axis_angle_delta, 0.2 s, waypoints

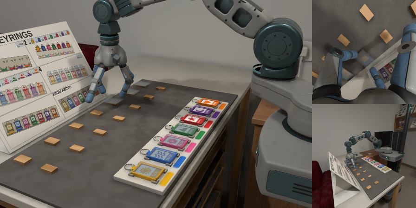R 681 -82 896, 0 0 -100, 100 0 0, 57, tips 0 -38 157, 124 0 138, 0 38 158, -124 0 138. Camera 106 743 1276, 41 -82 -39, -89 -45 0

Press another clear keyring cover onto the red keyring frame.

position: 0.3 -0.1 -1.4; rotation: -0.21 0.08 0.97 0.3; gripper: 5.7; thumb: 0.0 0.0 0.0; index: -0.1 0.0 0.1; middle: 0.0 0.0 -0.1; ring: 0.0 0.0 0.0
